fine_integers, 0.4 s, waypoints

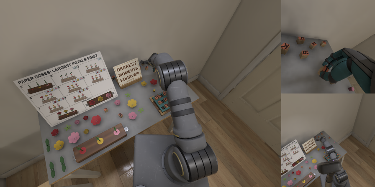R 657 67 55, 5 7 -100, 90 -44 1, 15, tips 13 24 104, 21 51 105, 5 52 105. Base. Head 1 57. Camera 10 160 738, 54 1 -84, 1 -100 0
65727,6720,5512,-26367,-16450,-1208,1454,1296,2414,10396,2082,5101,10515,517,5155,10507,0,0,0,143,9990

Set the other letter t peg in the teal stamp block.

56445,5151,7676,-21205,-22464,-2386,0,1366,3765,10105,1843,4358,10349,514,4554,10312,-1,0,0,143,9988
